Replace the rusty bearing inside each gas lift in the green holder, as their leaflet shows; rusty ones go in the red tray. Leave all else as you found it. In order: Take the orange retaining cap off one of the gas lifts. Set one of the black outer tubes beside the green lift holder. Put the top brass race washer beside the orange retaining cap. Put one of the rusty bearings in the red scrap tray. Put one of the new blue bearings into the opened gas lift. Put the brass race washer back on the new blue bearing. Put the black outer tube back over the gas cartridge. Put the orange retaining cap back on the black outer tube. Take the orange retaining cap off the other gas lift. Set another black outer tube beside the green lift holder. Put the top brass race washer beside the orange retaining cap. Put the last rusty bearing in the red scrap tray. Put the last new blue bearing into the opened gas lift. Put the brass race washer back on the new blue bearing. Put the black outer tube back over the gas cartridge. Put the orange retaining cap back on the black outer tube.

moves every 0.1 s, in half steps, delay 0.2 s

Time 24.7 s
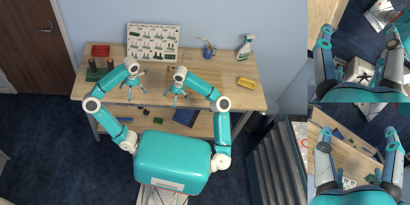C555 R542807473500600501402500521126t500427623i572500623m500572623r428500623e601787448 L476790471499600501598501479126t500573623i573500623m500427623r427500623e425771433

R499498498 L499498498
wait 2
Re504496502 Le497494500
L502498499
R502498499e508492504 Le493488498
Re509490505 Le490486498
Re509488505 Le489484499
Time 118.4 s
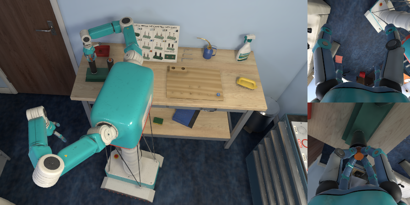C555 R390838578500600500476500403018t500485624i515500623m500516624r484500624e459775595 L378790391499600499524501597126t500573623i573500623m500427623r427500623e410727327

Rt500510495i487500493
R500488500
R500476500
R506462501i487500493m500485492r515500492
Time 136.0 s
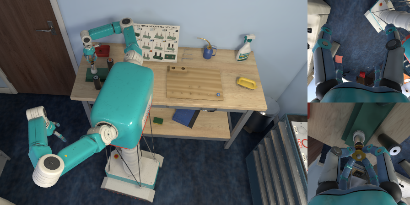C555 R390839578500600500476500403026t500481623i520500623m500520623r480500623e460776595 L378790391499600499524501597126t500573623i573500623m500427623r427500623e410727327

R571466514
R594468517
R605472518
R607480521
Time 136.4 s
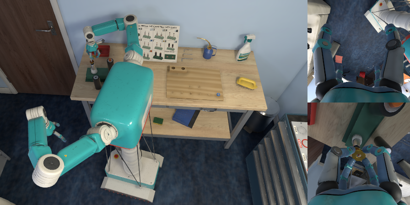C555 R399832579500600500476500403026t500481623i520500623m500520623r480500623e469769596 L378790391499600499524501597126t500573623i573500623m500427623r427500623e410727327

R607488521
R607498521
R609506522e569420446
R607520521e556438449
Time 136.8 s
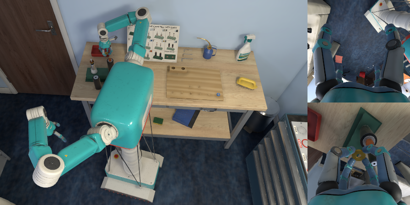C555 R422828584500600500476500403026t500481623i520500623m500520623r480500623e490751591 L378790391499600499524501597126t500573623i573500623m500427623r427500623e410727327

R602534520
R592554518502500499500
R581568517
R565582514
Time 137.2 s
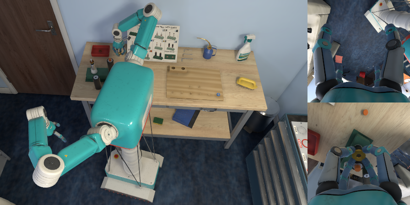C555 R445833588499600499476499403026t500481623i520500623m500520623r480500623e503736580 L378790391499600499524501597126t500573623i573500623m500427623r427500623e410727327

R553592511
R536600507
R524600504
R513582503
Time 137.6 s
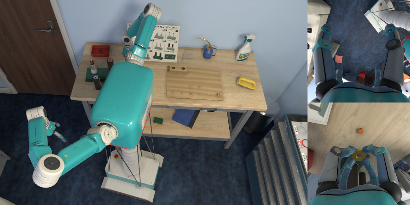C555 R460851591500600500476500403026t500481623i520500623m500520623r480500623e501738582 L378790391499600500524501597126t500573623i573500623m500427623r427500623e410727327

R506556501
R502526499
R502506499
hold
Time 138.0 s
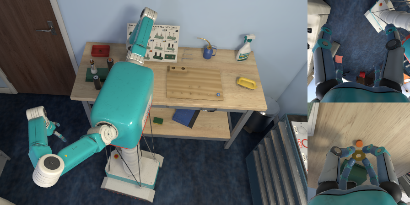C555 R463870592500600500476500403026t500481623i520500623m500520623r480500623e495751590 L378790391499600499524501597126t500573623i573500623m500427623r427500623e410727327

R500496500
R500498500
R500512500
R503528500
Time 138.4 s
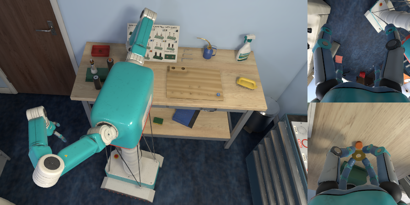C555 R464871592500600500476500403026t500481623i520500623m500520623r480500623e495752590 L378790391499600499524501597126t500573623i573500623m500427623r427500623e410727327

R502538499
R500540500
R502530499
R503518500
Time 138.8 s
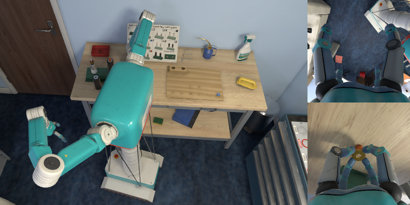C555 R464878592500600500476500403026t500481623i520500623m500520623r480500623e493757592 L378790391499600499524501597126t500573623i573500623m500427623r427500623e410727327

R501506502
R500500500
hold
hold
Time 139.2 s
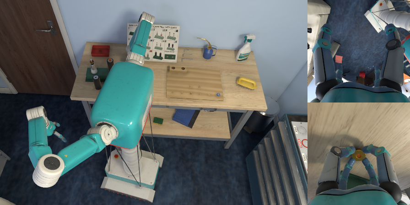C555 R464882592500600500476500403026t500481623i520500623m500520623r480500623e492762594 L378790391499600499524501597126t500573623i573500623m500427623r427500623e410727327

Rm500499500
Rt500501500i499500500r501500500
R500496500t500499500i501500500m500501500r499500500
Rt500498500i502500500m500502500r498500500
Rt500496500i504500500m500504500r496500500
Rt500495500i505500500m500505500r495500500
Rt500492500i508500500m500507500r492500500
Rr494500500
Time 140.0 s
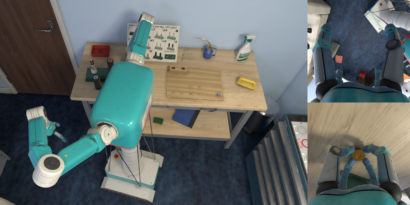C555 R464882592500600500476500403030t500478623i522500623m500522623r478500623e492762594 L378790391499600499524501597126t500573623i573500623m500427623r427500623e410727327

Rm500504500
hold
hold
R502496499
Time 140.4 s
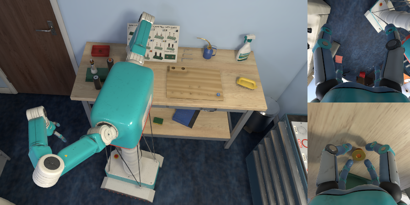C555 R464882592500600500476500403045t500471623i529500623m500529623r471500623e492762594 L378790391499600499524501597126t500573623i573500623m500427623r427500623e410727327

R502490499
R501470502
R498448501
R496422498
R490402498
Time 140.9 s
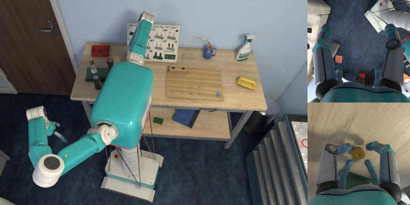C555 R464879592500600500476500403046t500470623i530500623m500529623r471500623e493760593 L378790391499600499524501597126t500573623i573500623m500427623r427500623e410727327

R481394495
R471394493
R460400492e528454464
R450406492e527472473
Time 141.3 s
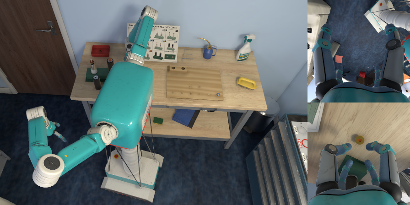C555 R461860591500600501476501403046t500470623i530500623m500529623r471500623e497744586 L378790391499600499524501597126t500573623i573500623m500427623r427500623e410727327

R439414488
R429420486
R419430486
R412440484
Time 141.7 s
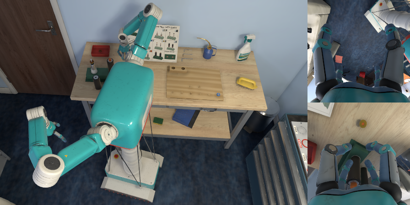C555 R450839589500600500476500403046t500470623i530500623m500529623r471500623e502737580 L378790391499600499524501597126t500573623i573500623m500427623r427500623e410727327

R408452482
R402462482
R398474482
R397484481
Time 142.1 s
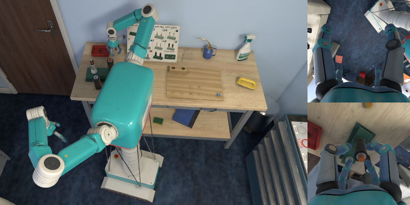C555 R431827585500600500476500403046t500470623i530500623m500529623r471500623e497743586 L378790391499600499524501597126t500573623i573500623m500427623r427500623e410727327

R398496480
R398508480
R407522481
R419534483
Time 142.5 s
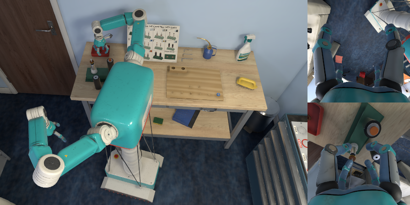C555 R409823581500600500476500403046t500470623i530500623m500529623r471500623e479761595 L378790391499600500524501597126t500573623i573500623m500427623r427500623e410727327

R447540489e444536494
R474536493
R492520499
R500506500
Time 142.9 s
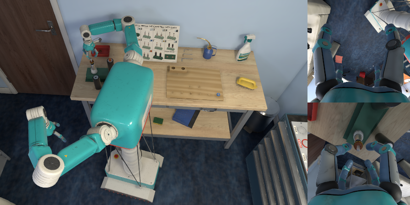C555 R391831578501600500476501403046t500470623i530500623m500529623r471500623e461773595 L378790391499600499524501597126t500573623i573500623m500427623r427500623e410727327

hold
R502496499498500501500
hold
hold
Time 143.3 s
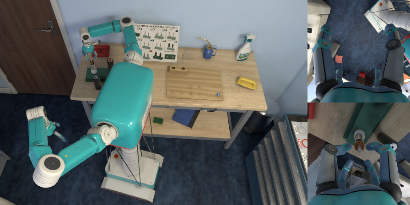C555 R390834578500600501476501403046t500470623i530500623m500529623r471500623e459775595 L378790391499600499524501597126t500573623i573500623m500427623r427500623e410727327

R503516500t500503500i497500500m500497500r503500500
R504536499t500506498i492500498m500493498r508500498
R503542497t500503500i497500500m500497500r503500500
R502536499t500507498i491500497m500491497r509500497
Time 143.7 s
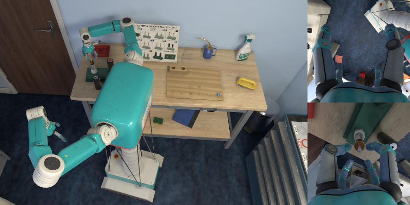C555 R390835578500600500476500403045t500471623i529500623m500529623r471500623e460775595 L378790391499600499524501597126t500573623i573500623m500427623r427500623e410727327

R502520499t500499501i501500501m500501501r498500501
R502504499
hold
hold
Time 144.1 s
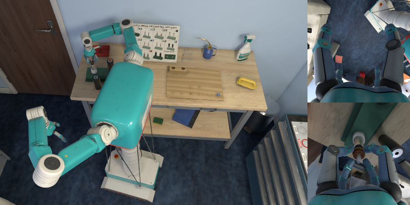C555 R390843578500600500476500403032t500477622i522500622m500522621r478500622e459779595 L378790391499600499524501597126t500573623i573500623m500427623r427500623e410727327

Rt500509500i492500500m500492500r509500500
Rt500513500i488500500m500488500r512500500
Rt500509500i491500500m500491500r510500500
Rt500504498i494500498m500494498r506500498
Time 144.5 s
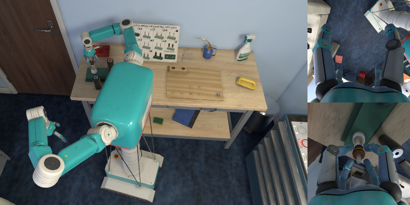C555 R390843578500600500476500403035t500476624i524500623m500524623r475500623e459779595 L378790391499600499524501597126t500573623i573500623m500427623r427500623e410727327

hold
hold
Rr503500498
hold
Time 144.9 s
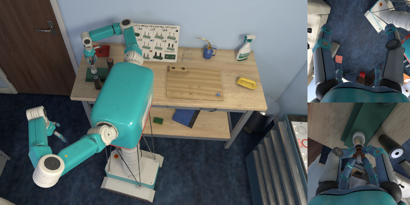C555 R390843578500600500476500403022t500483623i518500623m500518623r482500623e459779595 L378790391499600499524501597126t500573623i573500623m500427623r427500623e410727327

R502488499
R502470499
R501456502
R503454500
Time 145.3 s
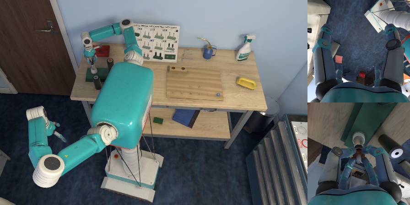C555 R390843578500600500476500403022t500483623i518500623m500518623r482500623e460779595 L378790391499600499524501597126t500573623i573500623m500427623r427500623e410727327

R504460507500504500500
R506472523501508502500
R509482546503512503500
R517486574505518506500
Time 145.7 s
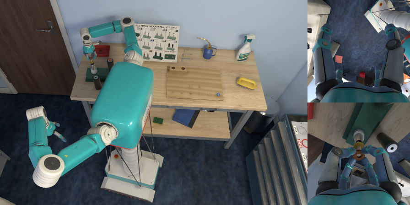C555 R390834578500600500475500403022t500483623i518500623m500518623r482500623e461775595 L378790391499600499524501597126t500573623i573500623m500427623r427500623e410727327

R519488593506524508500
R522492600506526508500
R522500600506526508500
R521508602506526508500
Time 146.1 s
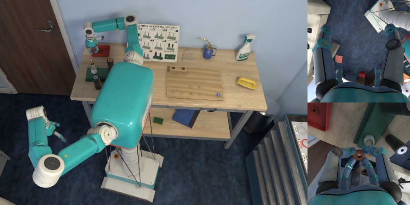C555 R393831593496600504462502407022t500483623i518500623m500518623r482500623e467771596 L378790391499600499524501597126t500573623i573500623m500427623r427500623e410727327

R521516602506526508500
R521524599506526508500e506500501
R520534592506526508500
R520544587506526508500
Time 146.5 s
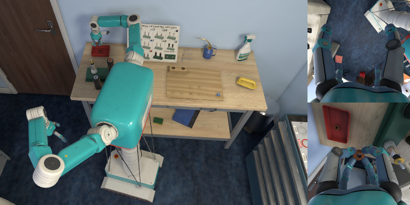C555 R398834616491599509445503417022t500483623i517500623m500518623r482500623e472770596 L378790391499600499524501597126t500573623i573500623m500427623r427500623e410727327

R518560579506526508500
R516570570506526508500
R513582554506526508500
R509590536506526508500
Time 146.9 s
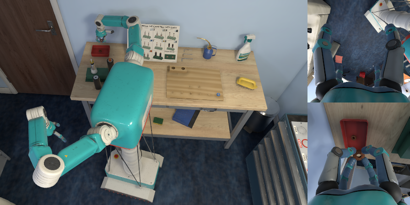C555 R401844636488598515429502430022t500483623i517500623m500518623r482500623e471775597 L378790391499600500524501597126t500573623i573500623m500427623r427500623e410727327

R505582522507524505500
R503564510505518503500
R503538503504510505500
R503514500
